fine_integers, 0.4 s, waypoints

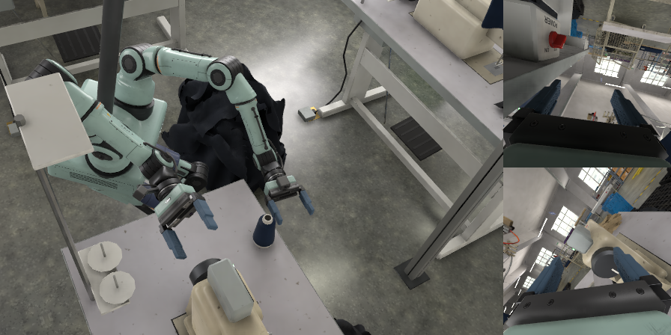R 240 -534 1015, 58 -82 0, -58 -41 -70, 94. L 488 -256 748, 49 -87 0, 87 49 0, 94. Camera 341 -1061 1967, 0 62 -79, 99 12 9
24040,-53442,101462,13866,-16306,21289,9400,48794,-25562,74842,8227,14107,-8236,9400

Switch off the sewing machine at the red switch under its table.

24017,-53462,95162,13872,-16313,21287,9400,48853,-25579,68625,8231,14110,-8237,9400
